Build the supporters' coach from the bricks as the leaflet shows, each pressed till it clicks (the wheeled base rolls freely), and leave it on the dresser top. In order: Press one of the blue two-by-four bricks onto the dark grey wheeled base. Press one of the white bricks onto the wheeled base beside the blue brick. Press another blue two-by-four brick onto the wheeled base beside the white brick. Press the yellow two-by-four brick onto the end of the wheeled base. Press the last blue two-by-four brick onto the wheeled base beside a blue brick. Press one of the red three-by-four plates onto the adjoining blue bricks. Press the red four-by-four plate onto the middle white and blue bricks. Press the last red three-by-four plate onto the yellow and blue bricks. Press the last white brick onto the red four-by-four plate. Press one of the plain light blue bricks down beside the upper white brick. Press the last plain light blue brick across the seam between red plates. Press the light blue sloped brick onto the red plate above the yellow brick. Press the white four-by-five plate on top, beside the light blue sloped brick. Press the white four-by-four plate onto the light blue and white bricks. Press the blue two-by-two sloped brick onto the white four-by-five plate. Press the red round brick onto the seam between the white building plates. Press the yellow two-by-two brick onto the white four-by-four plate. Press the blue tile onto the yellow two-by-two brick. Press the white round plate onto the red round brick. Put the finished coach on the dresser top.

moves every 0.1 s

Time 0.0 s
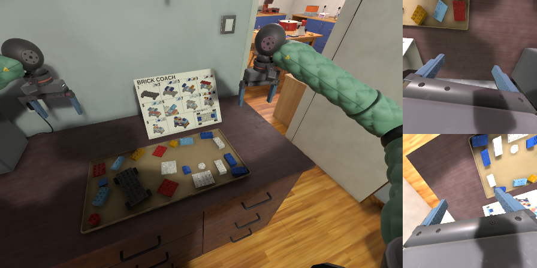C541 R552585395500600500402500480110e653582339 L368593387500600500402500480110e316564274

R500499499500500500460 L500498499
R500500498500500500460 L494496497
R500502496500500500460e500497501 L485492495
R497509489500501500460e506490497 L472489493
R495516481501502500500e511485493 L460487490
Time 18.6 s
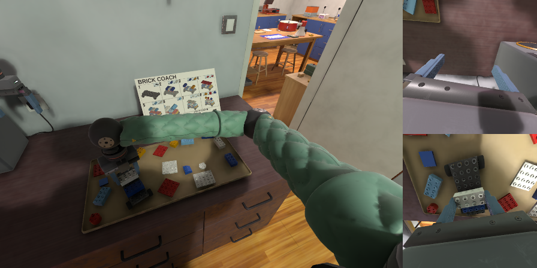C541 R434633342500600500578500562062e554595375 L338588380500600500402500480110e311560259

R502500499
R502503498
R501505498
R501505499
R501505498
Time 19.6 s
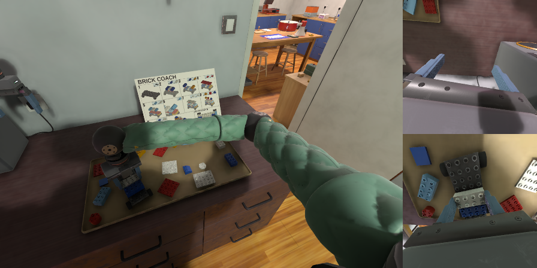C541 R434639341500600500578500562062e555598374 L338588380500600500402500480110e311560259

R501506499
R501508499
R501509499
R501509499
R501508499
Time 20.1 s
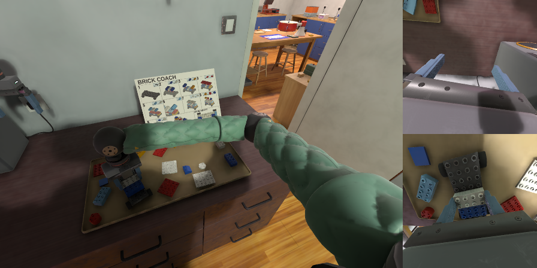C541 R434640342500600500578500562062e555599374 L338588380500600500402500480110e311560260

hold
hold
hold
R501505499
R501501499
R501500499
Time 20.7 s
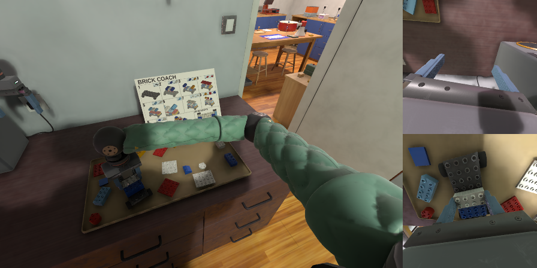C541 R434640342500600500578500562062e555598374 L337588380500600500402500480110e311560260

R502499499500500500510
R502499498500500500509
hold
hold
R501497500
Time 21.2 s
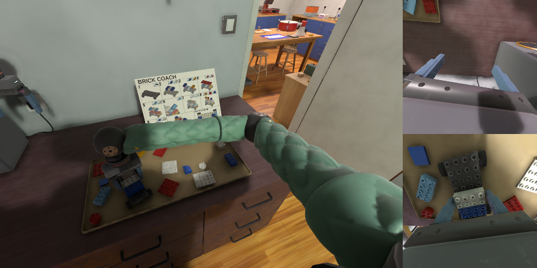C541 R435640341500600500578500562071e556598373 L338588380500600500402500480110e311560259

R501490500
R501483499
R501481499
R503484501500501500500
R510490508500502500500
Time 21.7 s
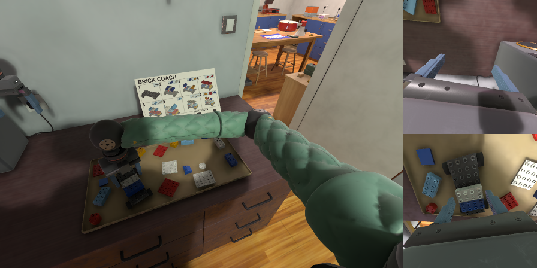C541 R435633342500600500579500562071e555595375 L338588380500600500402500480110e311560259

R519496517500504500500
R529499528500506500500
R537499536500507500500
R540498539500508500500
R540498539500508500500
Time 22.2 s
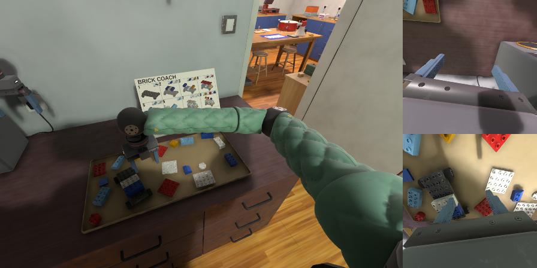C541 R448632355500600500584500554071e574593374 L338588380500600500402500480110e311560259

R540499539501509500500
R540499539501509500500
R540499539500508500500
R541499540500508500500
R541499540500508500500
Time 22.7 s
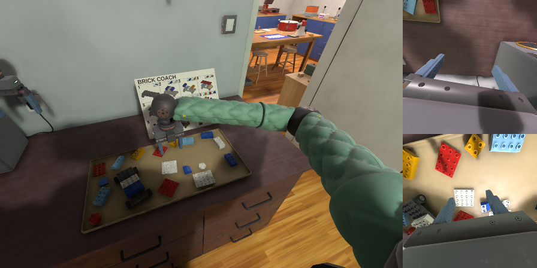C541 R469632376500600500592500540071e597590371 L337588380500600500402500480110e311560259

R541498540500508500500
R540499539500509500500
R540499539501509500500
R539500539501508500500
R540501539500508500500
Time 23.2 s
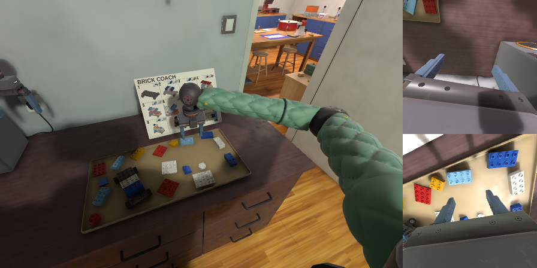C541 R492632400500600500597500524071e614587365 L337588380500600500402500480110e311560259

R538505537500508500500
R534508532501507500500
R527510525501505499500
R518511516500504500500
R509510508
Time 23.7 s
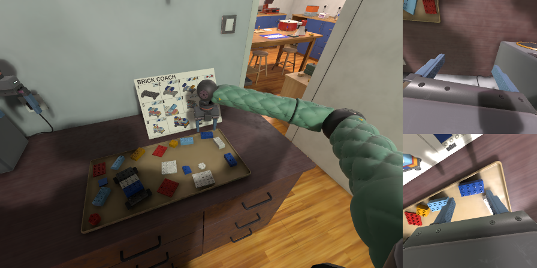C541 R508637415500600500599500513071e622587361 L337588380500600500402500480110e310560258

R504509502
R501506500e493501503
R501503499
R501500499
R501500499
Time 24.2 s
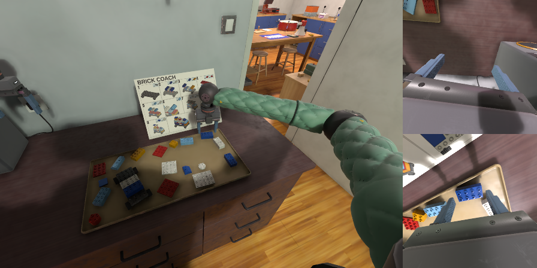C541 R509641416500600500599500512071e623588360 L337588380500600500402500480110e310560258

hold
hold
R500503499
R500507499
R500509499
R501509500
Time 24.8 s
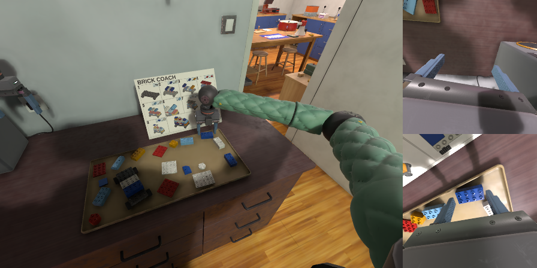C541 R508644416500600500599500512071e622589360 L337588380500600500402500480110e310560258

R501510499
R501509499
R501504499
hold
hold
hold
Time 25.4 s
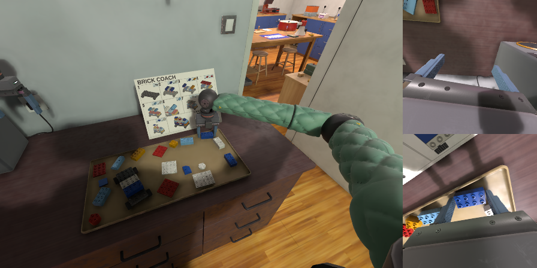C541 R508648416500600500599500512071e622591360 L337588380500600500402500480110e310560258

hold
R501499500500500500460
R501499499500500500460
R501499499500500500460
hold
R501498499500500500490
R501498499500500500490
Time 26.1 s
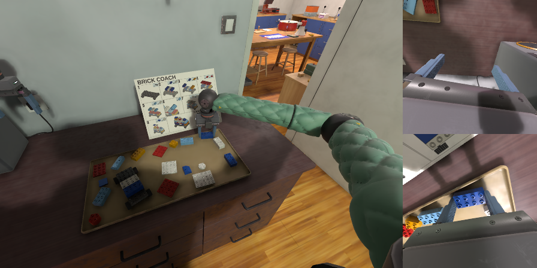C541 R508648416500600500599500512062e622591360 L337588380500600500402500480110e310560259

R501494499501500500490
R500485499
R495474495500499500500
R487466487499497500500
R477468478500495500500
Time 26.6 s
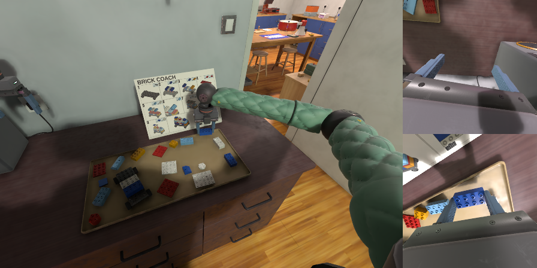C541 R505638414500600500599500514062e621587361 L337588379500600500402500480110e310560258

R468476471500494500500
R462487466500493500500
R459494463500492500500
R459498463499491500500
R459499463499491500500
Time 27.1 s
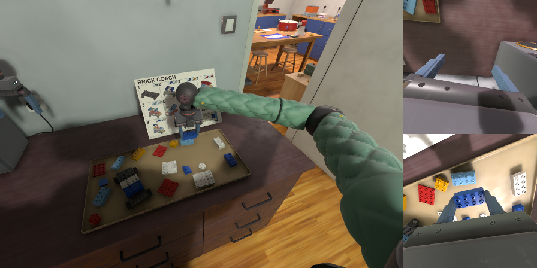C541 R487632399500600501597500526062e608588367 L337588380500600500402500480110e311560259

R459499463500492501500
R459499462500492501500e461505511
R459498462500491500500
R460498464500492500500
R459499464500492501500
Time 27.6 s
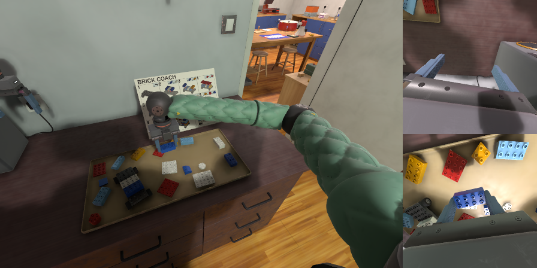C541 R462632377500600500591500542062e588590373 L337588380500600500402500480110e311560259

R460499464500492501500
R459499462500491500500
R460498463500492500500
R461498465500492500500
R463499467500492501500
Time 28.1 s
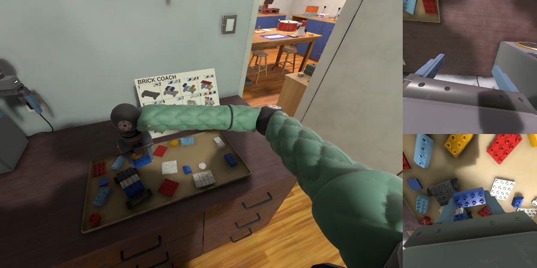C541 R440632358500600500583500556062e564592375 L338588380500600500402500480110e311560259

R468499470500493501500
R478499478500496500500
R487499487500498500500
R495500493
R500501498500499501500
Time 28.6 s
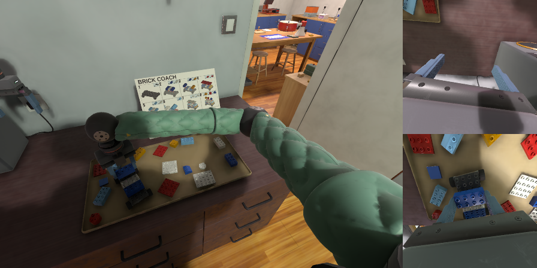C541 R429632348500600500579500562062e551593375 L338588380500600500402500480110e312560259

R501500499
R501499499500500500500
hold
hold
hold
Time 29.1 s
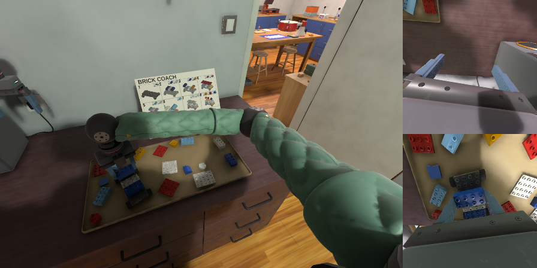C541 R429633348500600500578500562062e551593375 L338588380500600500402500480110e311560259

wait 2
R501500500
R501503500
R501505499
R501505499
R502505499
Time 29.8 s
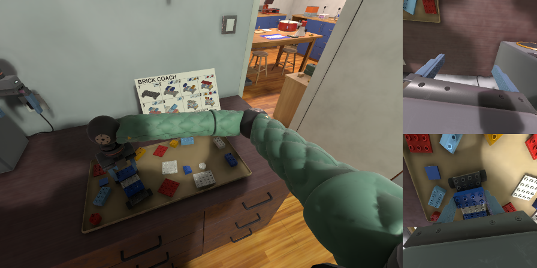C541 R429635348500600500578500562062e551594375 L338588380500600500402500480110e311560259

R503505498
R503505497
R502505498
R501506499
R501506499
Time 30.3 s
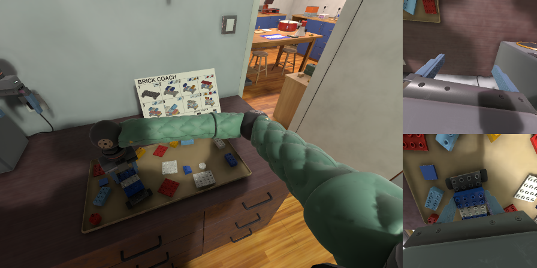C541 R429639348500600500578500562062e552596374 L338588380500600500402500480110e311560259

R501506499
R501507499
R501509499
R501511499
hold
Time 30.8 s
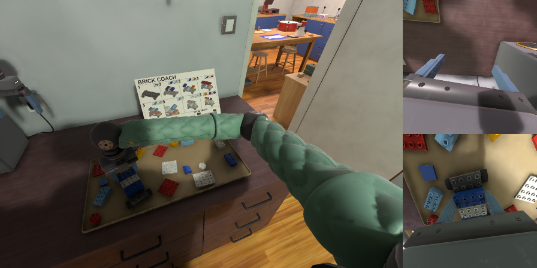C541 R429640348500600501578500562062e552597374 L338588380500600500402500480110e311560260

hold
R501505499
R501502499
R501501499
R502500498500500500510
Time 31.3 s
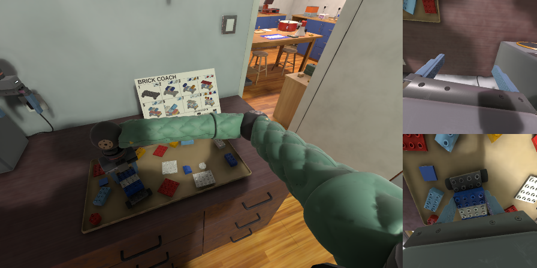C541 R429640348500600500578500562062e552597374 L338588380500600500402500480110e311560259

R502500498500500500509
hold
R501499499
R501497499
R501489499
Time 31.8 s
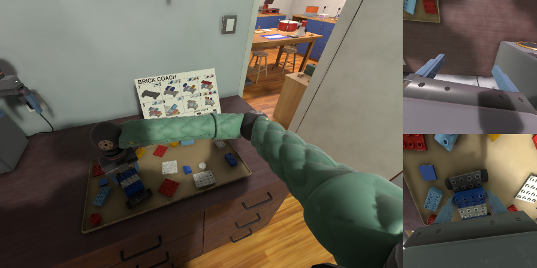C541 R430639348500600500578500562071e552597374 L338588380500600500402500480110e311560259

R501480500
R501472501500499500500
R501469505500498500500
R501477518500493500500
R500488532500488500500
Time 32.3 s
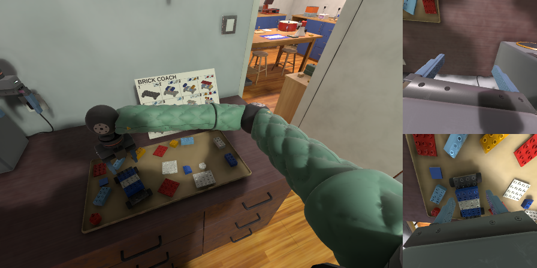C541 R429627354500600500573500568071e552590376 L338588380500600500402500480110e311560259

R500495545500484500500
R500498551500482500497
R499499553500481500500
R499500549500482500500
R500507536501487501500
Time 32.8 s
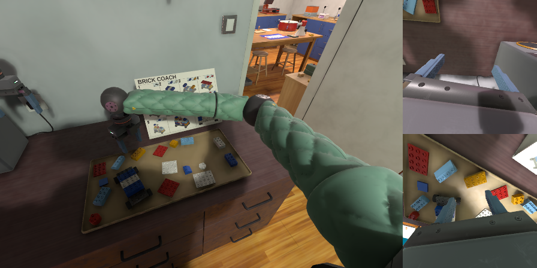C541 R429628380501600499548500588068e555583378 L338588380500600500402500480110e311560259

R500516524501491501500
R501524513
R501527505501498500500
R501522500
R501513498
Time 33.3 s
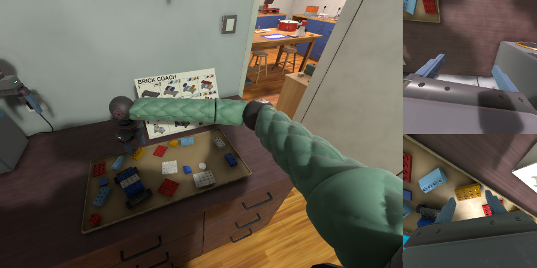C541 R429640385500600500542500591068e555587377 L338588380500600500402500480110e311560259

R501505499
hold
hold
R500501497
R499504496500499500500
R500505496
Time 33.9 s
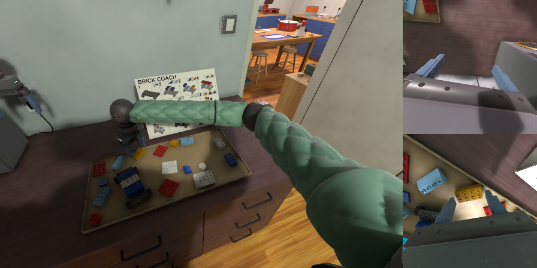C541 R428642384500600500542500591068e555588376 L338588380500600500402500480110e311560259

R501505498
hold
hold
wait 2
R501499499500500500491
hold
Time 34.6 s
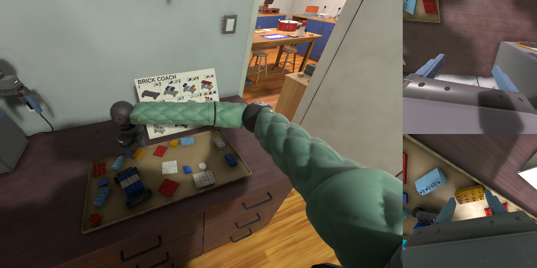C541 R428644384500600500541500591068e555589376 L338588380500600500402500480110e311560259

hold
hold
hold
R501500499
R501501499500500501460
R501501499500500501460
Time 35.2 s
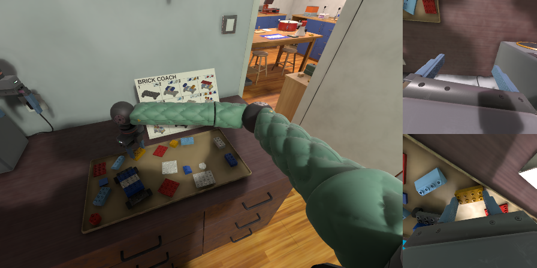C541 R428644384500600500541500591057e555589376 L338588380500600500402500480110e311560259

R501499499500500500490
R501491499500500500490
R502479497500500500490
R505467487500503500500
R508461476500506500500
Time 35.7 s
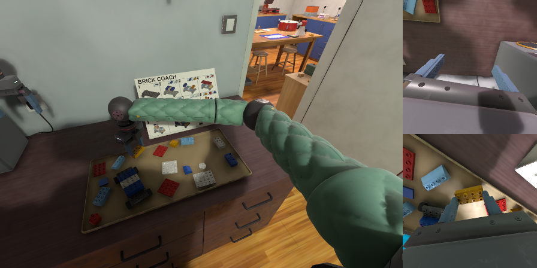C541 R429639383500600500542500591056e556586377 L338588380500600500402500480110e311560259

R512466464500509500500
R515475454499511500500
R516487448499512500500
R516495447499513500500
R517499446499513499500
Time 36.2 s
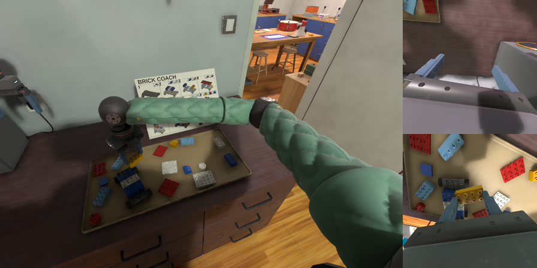C541 R436626358499600500561500580056e560586377 L338588380500600500402500480110e311560259

R517499447500513499500e500504499
R517499447500513500500e500492502
R516500451499512500500
R513503461499509500500
R509506472499506500500
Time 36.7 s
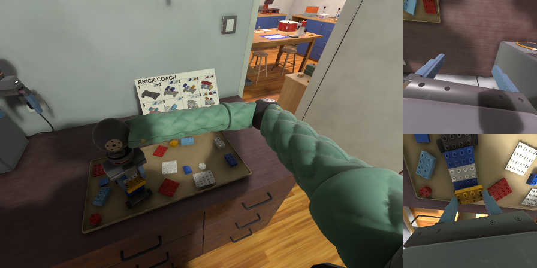C541 R444627332500600500576500565056e560587377 L338588380500600500402500480110e311560259

R505506486500503500500
R502505494500502500500
R501502498
hold
hold
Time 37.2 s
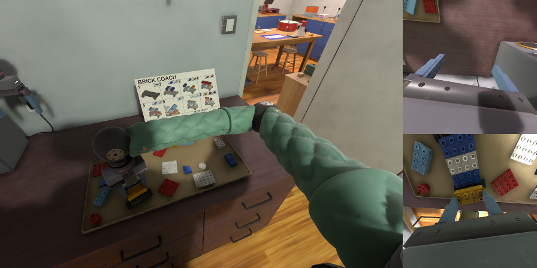C541 R445629328500600500579500562056e560589377 L338588380500600500402500480110e311560259

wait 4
R501500499
R502503499
R502505499
R501506499
R500506499
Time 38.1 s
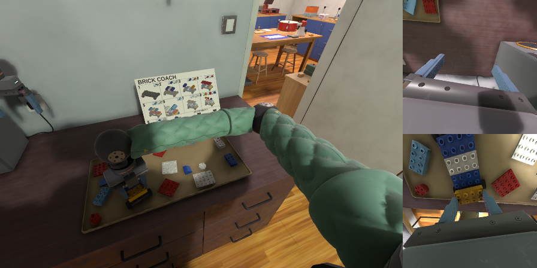C541 R445631328500600500579500562056e560590376 L338588380500600500402500480110e311560259

R500506501
R500505501
R500505500
R500505500
R501505500
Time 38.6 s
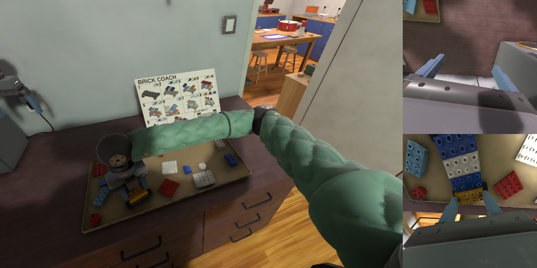C541 R444635329500600500579500562056e560592376 L338588380500600500402500480110e311560259

R501506499
R501508499
R501509499
R501510499
hold
